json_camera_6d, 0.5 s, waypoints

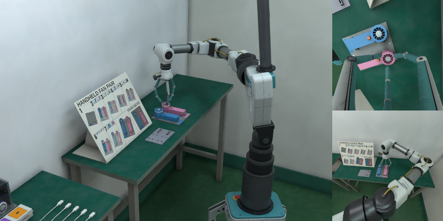R -2 -53 2435, 0 90 44, -23 -43 87, 44, tips 0 -29 199, 25 14 199, -25 14 199. Base. Camera 1097, 0 -90 -44
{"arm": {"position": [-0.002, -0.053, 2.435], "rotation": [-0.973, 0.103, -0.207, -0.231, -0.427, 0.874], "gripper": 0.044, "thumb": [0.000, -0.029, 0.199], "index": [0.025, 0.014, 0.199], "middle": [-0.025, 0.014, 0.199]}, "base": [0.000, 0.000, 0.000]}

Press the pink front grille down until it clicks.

{"arm": {"position": [-0.002, -0.053, 2.435], "rotation": [-0.973, 0.103, -0.207, -0.231, -0.427, 0.874], "gripper": 0.025, "thumb": [0.000, -0.019, 0.198], "index": [0.014, 0.008, 0.198], "middle": [-0.013, 0.008, 0.198]}, "base": [0.000, 0.000, 0.000]}
